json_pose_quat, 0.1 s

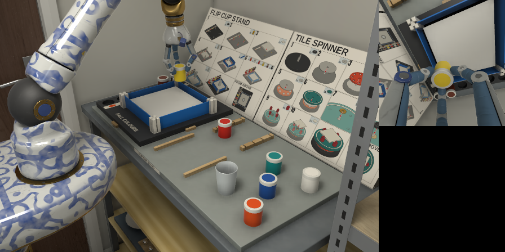R 576 218 165, 6 -2 -100, -65 76 -5, 36, tips 0 -25 146, 23 13 146, -22 13 146. Base. Camera -85 -847 644, 47 73 -49, 83 -56 -3
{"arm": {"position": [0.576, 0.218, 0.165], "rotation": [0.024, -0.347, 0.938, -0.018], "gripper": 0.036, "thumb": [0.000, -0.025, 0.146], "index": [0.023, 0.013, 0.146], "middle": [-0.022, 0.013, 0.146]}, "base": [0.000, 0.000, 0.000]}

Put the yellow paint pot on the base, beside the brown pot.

{"arm": {"position": [0.563, 0.271, 0.163], "rotation": [0.023, -0.347, 0.937, -0.017], "gripper": 0.021, "thumb": [0.000, -0.012, 0.141], "index": [0.007, 0.004, 0.139], "middle": [-0.006, 0.004, 0.139]}}
